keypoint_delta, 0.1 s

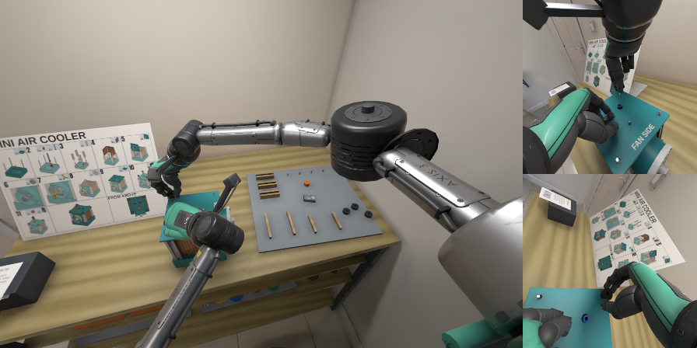R -252 432 395, 0 100 0, -94 0 34, 18, tips 15 31 124, 23 65 125, 6 64 125, -10 43 56, -22 42 51. L -179 450 324, -9 86 49, 95 23 -23, 2, tips 17 -36 123, 16 -62 126, 6 -43 74, -10 -40 66, -22 -39 59. Base. Head -14 41. Camera 616, 0 67 74, 100 0 0

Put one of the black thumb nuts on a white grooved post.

R497503503486500505514501495t501516495i499492498m501492497r500499501l500500500 L499517505523509488473496501t486526502i499500499m500500500r500499500l501500500 B500500500 E500500
